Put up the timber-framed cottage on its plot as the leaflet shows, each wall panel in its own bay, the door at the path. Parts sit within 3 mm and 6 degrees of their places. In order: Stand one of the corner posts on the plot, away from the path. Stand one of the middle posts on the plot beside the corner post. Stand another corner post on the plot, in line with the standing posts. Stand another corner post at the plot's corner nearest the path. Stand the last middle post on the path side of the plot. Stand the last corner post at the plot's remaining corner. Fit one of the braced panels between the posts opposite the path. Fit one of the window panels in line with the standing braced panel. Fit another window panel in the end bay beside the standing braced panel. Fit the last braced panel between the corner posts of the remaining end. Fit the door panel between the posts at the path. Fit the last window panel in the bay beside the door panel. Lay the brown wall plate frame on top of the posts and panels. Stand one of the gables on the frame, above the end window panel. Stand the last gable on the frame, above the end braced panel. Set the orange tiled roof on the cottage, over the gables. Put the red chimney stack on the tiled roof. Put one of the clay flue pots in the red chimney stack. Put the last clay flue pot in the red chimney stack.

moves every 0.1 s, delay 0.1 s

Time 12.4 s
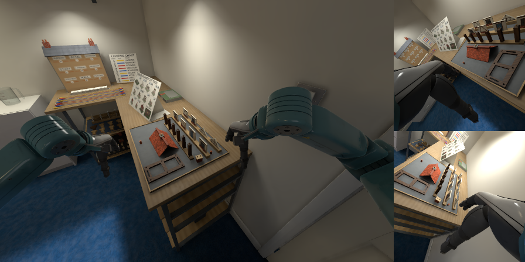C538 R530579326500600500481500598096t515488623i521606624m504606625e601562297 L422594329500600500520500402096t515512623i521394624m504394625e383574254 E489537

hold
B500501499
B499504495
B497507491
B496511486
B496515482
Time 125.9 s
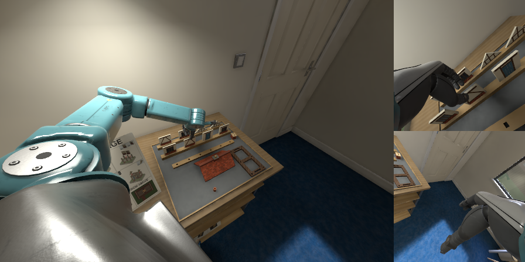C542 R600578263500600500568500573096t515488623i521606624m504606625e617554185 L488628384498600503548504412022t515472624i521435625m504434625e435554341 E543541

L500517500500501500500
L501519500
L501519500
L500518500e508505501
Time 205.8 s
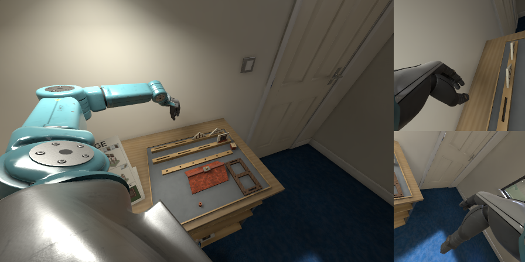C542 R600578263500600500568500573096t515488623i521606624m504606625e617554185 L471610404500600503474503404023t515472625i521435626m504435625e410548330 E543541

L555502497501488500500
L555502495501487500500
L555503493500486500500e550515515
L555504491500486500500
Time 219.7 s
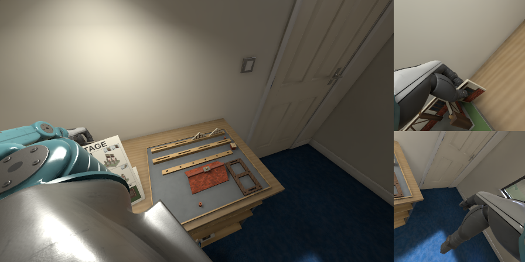C542 R600578263500600500568500573096t515488623i521606624m504606625e617554185 L361628368508599508513506401001t515463625i522448626m505445625e380551279 E543541

L507503500
L506503500
L506503500
L504502501
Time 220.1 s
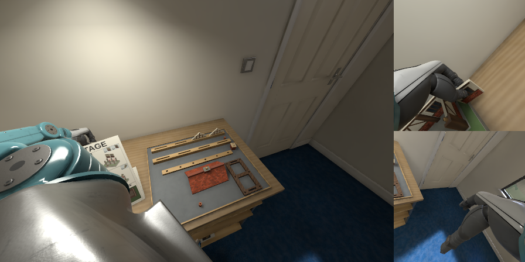C542 R600578263500600500568500573096t515488623i521606624m504606625e617554185 L364629368508599508513506401001t515463625i522448626m505446624e380550279 E543541

hold
hold
hold
hold
L497497501
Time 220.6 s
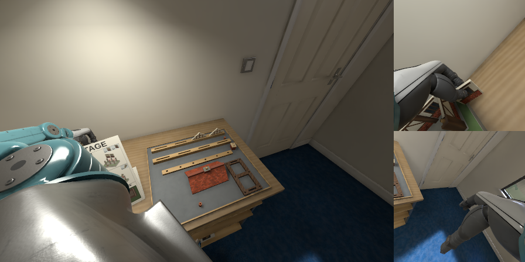C542 R600578263500600500568500573096t515488623i521606624m504606625e617554185 L365629368508599507513506401001t516463625i522448626m505446624e380549280 E543541

L494493501
L490491498
L488492496
L489495496
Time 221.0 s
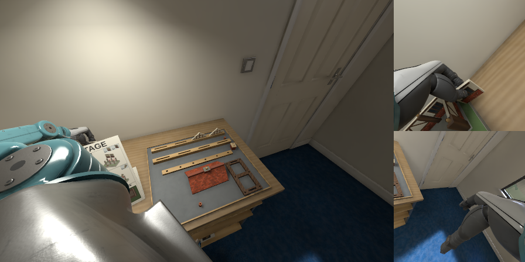C542 R600578263500600500568500573096t515488623i521606624m504606625e617554185 L362627368508599507513506401001t516463625i522448626m505446625e380550279 E543541

L492498497
L493499498
L494500498
hold
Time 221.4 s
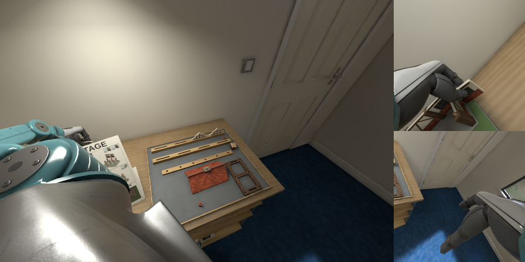C542 R600578263500600500568500573096t515488623i521606624m504606625e617554185 L358625366508599508513506401001t516463625i522448626m505446625e380551278 E543541

hold
L499500500
hold
hold
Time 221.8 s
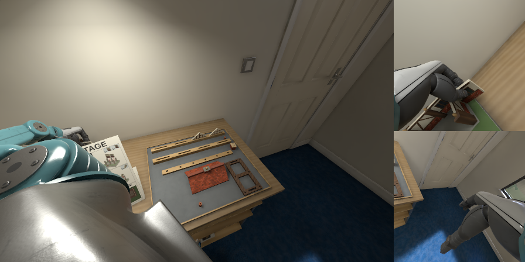C542 R600578263500600500568500573096t515488623i521606624m504606625e617554185 L358626366508599507513506401001t516463625i522448626m505446625e380552277 E543541

hold
L504495501
L507489503
L506479502
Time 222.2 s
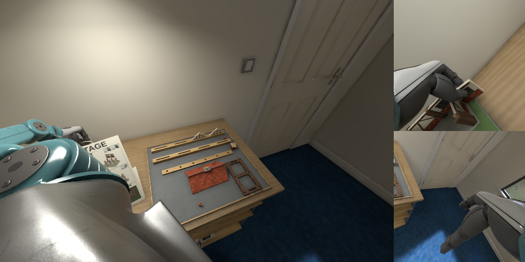C542 R600578263500600500568500573096t515488623i521606624m504606625e617554185 L359624366508599508514506401001t516463625i522448626m505446625e380551277 E543541

L502469501
L500463500
L499463499500499500500e500474493
L495469494500497501500
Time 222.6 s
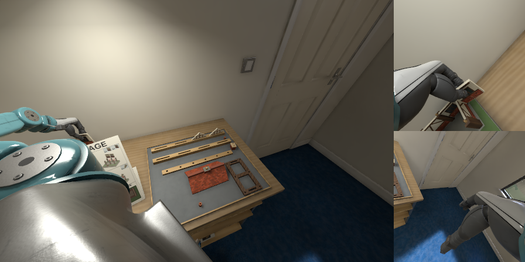C542 R600578263500600500568500573096t515488623i521606624m504606625e617554185 L359611367508599508514506401001t516463625i522448626m505446625e379543276 E543541

L488477490500494502500
L480488484499491502500
L476497480498489503500
L474501477498487503500
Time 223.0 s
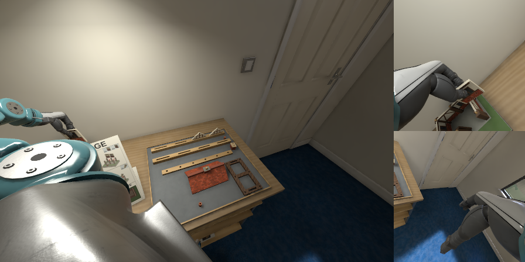C542 R600578263500600500568500573096t515488623i521606624m504606625e617554185 L353603362504600507524506403001t516463625i522448626m505446625e379533272 E543541

L475502478499488503500t504484495i498511496m500504499
L479501481499490503500
L484501486499492503500
L491501493499495502500
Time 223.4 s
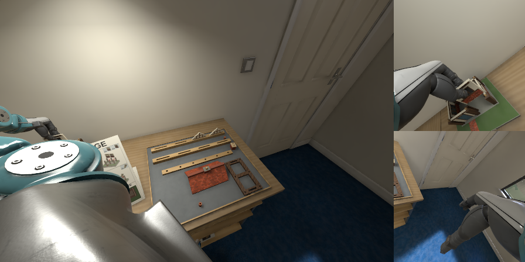C542 R600578263500600500568500573096t515488623i521606624m504606625e617554185 L343603353499600506539506408001t516462625i522447626m504445625e380527269 E543541

hold
L499500500
hold
hold
hold
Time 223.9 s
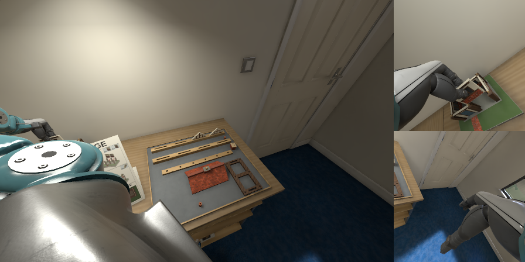C542 R600578263500600500568500573096t515488623i521606624m504606625e617554185 L342603352497600505542505409001t516462625i521447626m504445625e381525269 E543541

L500501500500501500500
L501502499501502501500
L500504499501503501500
L500505499501503501500
L500507500
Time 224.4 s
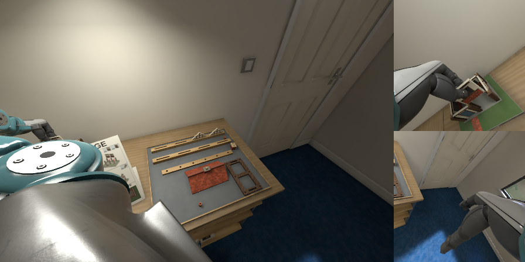C542 R600578263500600500568500573096t515488623i521606624m504606625e617554185 L342604352497600506539507408001t516462625i521447626m504445625e380527268 E543541

L501508500500501500500
hold
hold
L500500500
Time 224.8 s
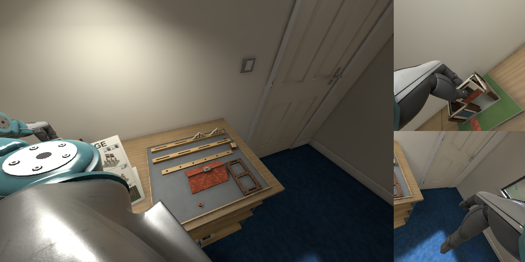C542 R600578263500600500568500573096t515488623i521606624m504606625e617554185 L342607351496600506537507407001t516462625i521447626m504445625e380529268 E543541

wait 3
L500501500
L500503500
L500505501
L500505501
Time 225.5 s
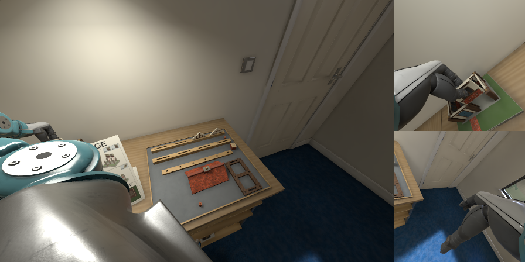C542 R600578263500600500568500573096t515488623i521606624m504606625e617554185 L342608352496600506537507408001t516462625i521447626m504445625e380530268 E543541

L500504500
hold
L500501500
Lt502485494
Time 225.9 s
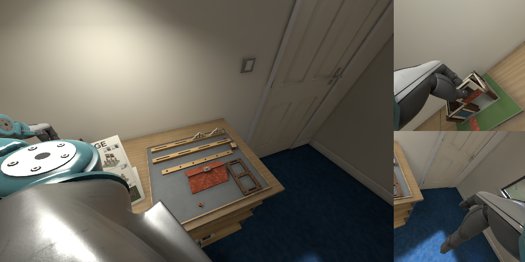C542 R600578263500600500568500573096t515488623i521606624m504606625e617554185 L342609352496600506537507408001t516462625i521447626m504445625e380530268 E543541

hold
hold
L500506500
L500513500
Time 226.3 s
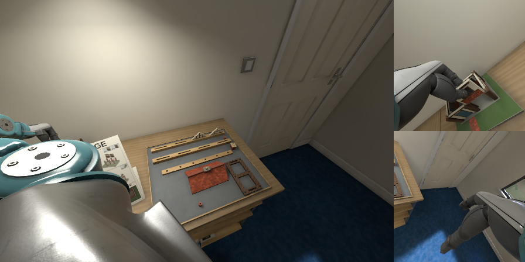C542 R600578263500600500568500573096t515488623i521606624m504606625e617554185 L342609352496600506537507408001t515462624i521447626m504445625e380531269 E543541

L500519500
L500522500
L500523500500499500500
L500523500e499512508
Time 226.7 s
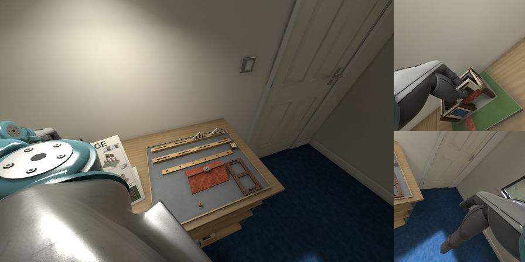C542 R600578263500600500568500573096t515488623i521606624m504606625e617554185 L342617352497600506537507408001t515462624i521447626m504445625e379535270 E543541

L500523500e500513505
L499521500e500514505
L500516500e500511504
L500510499e500507502
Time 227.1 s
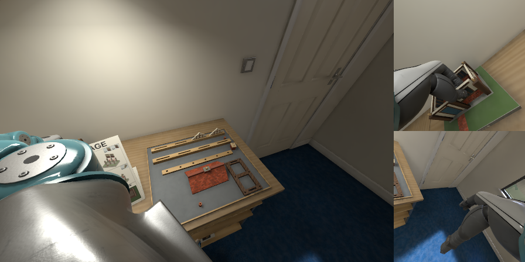C542 R600578263500600500568500573096t515488623i521606624m504606625e617554185 L342627352497600506538507408001t515462624i521447626m504445625e379541273 E543541

L500505499e500504500
L500502500e500502501
Le500500501
hold
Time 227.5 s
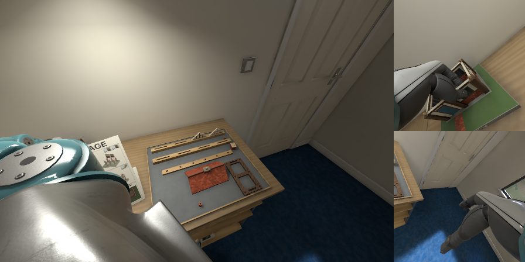C542 R600578263500600500568500573096t515488623i521606624m504606625e617554185 L342629352497600506538507408001t515462624i521447626m504445625e379543273 E543541

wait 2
Lt501493498i499506498m500502499
Lt500500501i500501500m500501500
Lt500501500i500499500m500499500
Lt500501500i500498500m500498500
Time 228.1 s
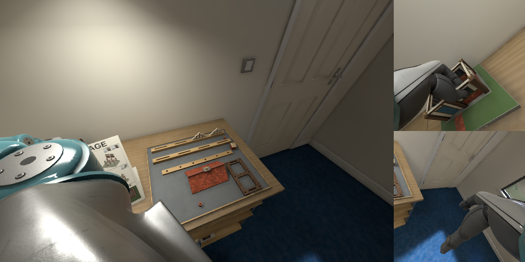C542 R600578263500600500568500573096t515488623i521606624m504606625e617554185 L342629352496600506538507408002t515463625i521447626m504445625e379543273 E543541

Lt500501499i500495501m500497500
Lt500502499i500495500m500496500
Lt500508499i500485499m500492500
L500500500501500500500t500510500i500485499m500491500
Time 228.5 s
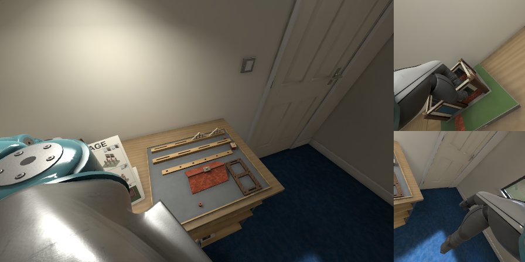C542 R600578263500600500568500573096t515488623i521606624m504606625e617554185 L342630352497600506538507408007t515466625i521446627m504443626e379543273 E543541

Lt500507500i500489498
Lt500502500i500496499
Lt500499500
hold
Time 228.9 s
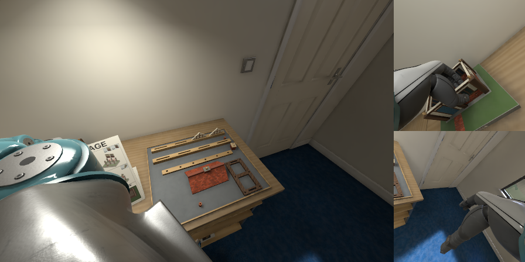C542 R600578263500600500568500573096t515488623i521606624m504606625e617554185 L342630352496600507538508408026t515474624i521433625m504434626e379544273 E543541

L500495500
L500488500
L500481500
L500474500
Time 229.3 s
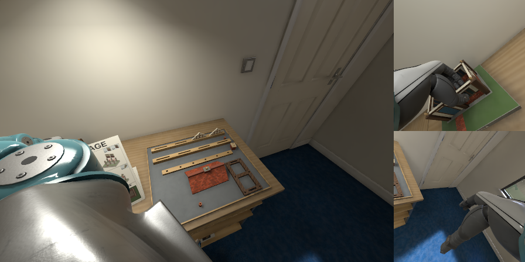C542 R600578263500600500568500573096t515488623i521606624m504606625e617554185 L342627352496600507538508408024t515473624i521434625m504434626e379542273 E543541

L504476502499504500500
L513483507499510499500
L521490512500515499500
L526494515500518499500
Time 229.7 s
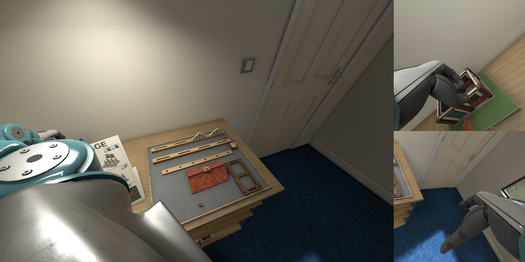C542 R600578263500600500568500573096t515488623i521606624m504606625e617554185 L344618353497600506532507406024t515473624i521434625m504434626e379538270 E543541

L528497515499520499500
L529498516499520498500
L531498516499520498500
L533498516499520499500
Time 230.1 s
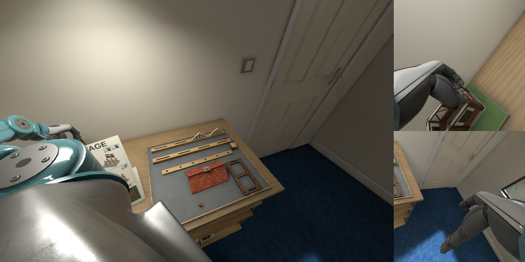C542 R600578263500600500568500573096t515488623i521606624m504606625e617554185 L356616360500600506505506400024t515473624i521434625m504434626e379546270 E543541

L535498517499520499500
L537499517499519499500e502503517
L541500517498519499500
L545500517498520499500
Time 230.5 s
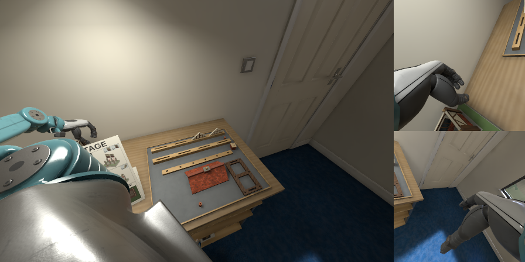C542 R600578263500600500568500573096t515488623i521606624m504606625e617554185 L371615367503600504476505403024t515473624i521434625m504434626e380549276 E543541

L549500518498519499500
L551501517498518500500
L554501516498516500500
L555501514499514499500
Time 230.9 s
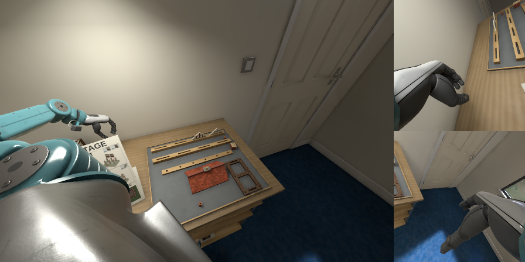C542 R600577263500600500568500573096t515488623i521606624m504606625e617554185 L391615374504600500449502414024t515473624i521434625m504434626e381549286 E543541

L556501512499512499500
L556502511499509500500
L556502509499506500500
L556502506499505500500
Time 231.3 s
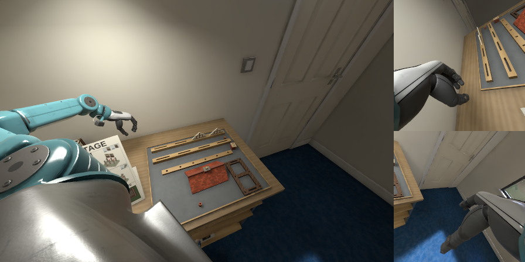C542 R600577263500600500568500573096t515488623i521606624m504606625e617554185 L415616379504600497435501424024t515473624i521434625m504434626e384547297 E543541

L556502504
L557503503499500500500
L557504500499497500500
L557504498500496500500
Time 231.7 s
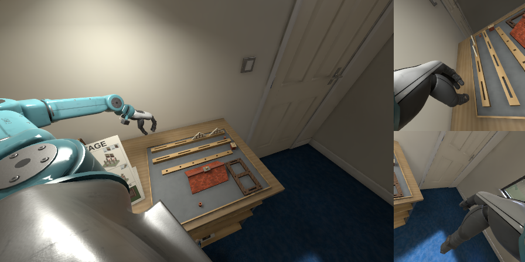C542 R600577263500600500568500573096t515488623i521606624m504606625e617554185 L439617381503600495432499427024t515473624i521434625m504434626e389544307 E543541

L557504496500494500500
L556504494500492500500
L556504492500490500500
L556505490500488500500
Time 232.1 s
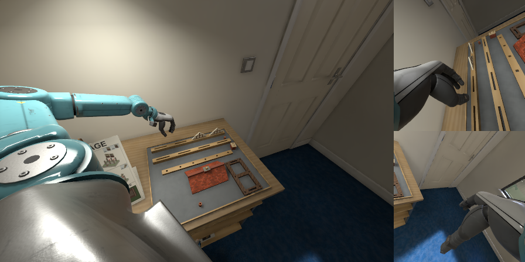C542 R600577263500600500568500573096t515488623i521606624m504606625e617554185 L464619379503600495438498422024t515473624i521434625m504434626e397543318 E543541

L555505488500486500500
L554505486501485500500e538504530
L554506484501485500500e544502530
L554506482501484500500
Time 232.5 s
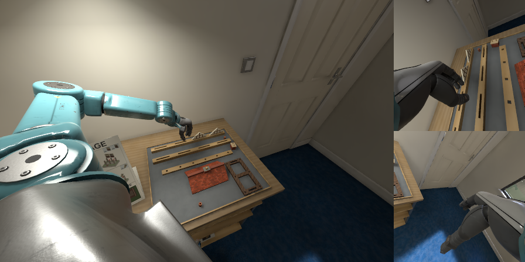C542 R600578263500600500568500573096t515488623i521606624m504606625e617554185 L487621374503600495454497411024t515473624i521434625m504434626e411545330 E543541

L553508480501483500500
L552508478501482500500
L551508476500482501500e566511516
L551509475500482501500e569512510
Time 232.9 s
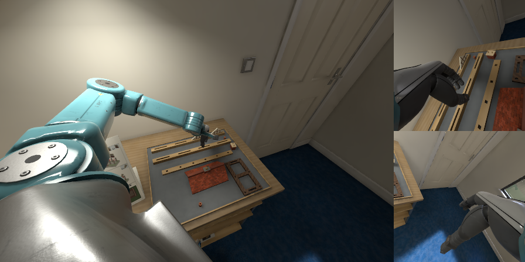C542 R600578263500600500568500573096t515488623i521606624m504606625e617554185 L510625366504600498477499403024t515473624i521434625m504434626e434549341 E543541

L550510473501482501500e571515502
L549512472501481501500e569516495
L548513471501481501500
L547515470501482501500
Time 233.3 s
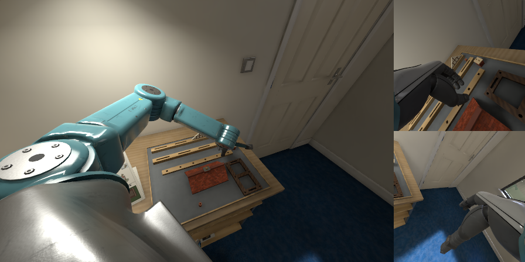C542 R600578263500600500568500573096t515488623i521606624m504606625e617554185 L532629355503600499504499400024t515473624i521434625m504434626e464555343 E543541

L544518470500483501500
L540522471500485501500e556520468
L529525478501489501500
L515524489501494501500
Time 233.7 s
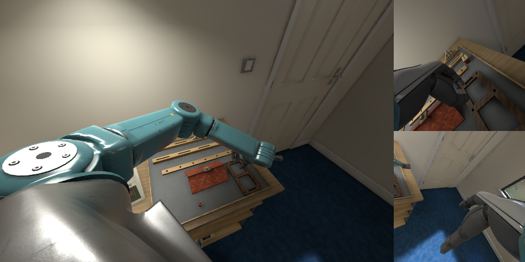C542 R600578263500600500568500573096t515488623i521606624m504606625e617554185 L550637342501600500529499404024t515473624i521434625m504434626e490564332 E543541

L505517497
hold
L500502500
hold
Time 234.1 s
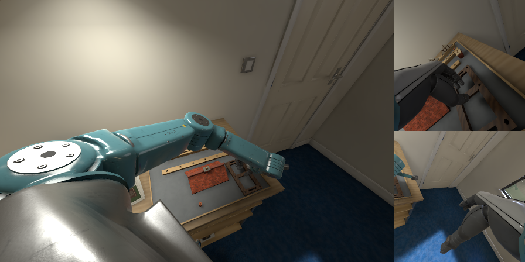C542 R600578263500600500568500573096t515488623i521606624m504606625e617554185 L554644339500600500535501406024t515473624i521434625m504434626e497569326 E543541

hold
hold
L500506499
L501512498
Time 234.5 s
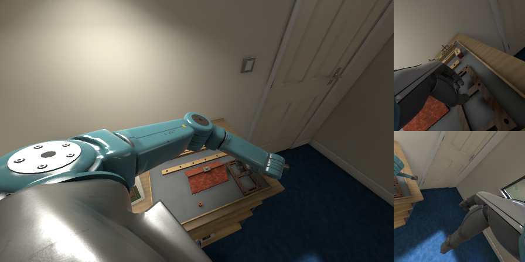C542 R600578263500600500568500573096t515488623i521606624m504606625e617554185 L554644339500600501534501406024t515473624i521434625m504434626e496569326 E543541

L501515498
L500514499
L500509499
L500503500
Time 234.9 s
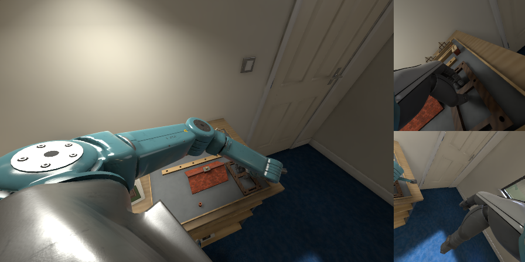C542 R600578263500600500568500573096t515488623i521606624m504606625e617554185 L555650339500600501534501406024t515473624i521434625m504434626e497572324 E543541

L499503500
hold
L499503500500500500500t501498500i500503500m500503500
Lt501496500i500505500m500505500
Lm500505500
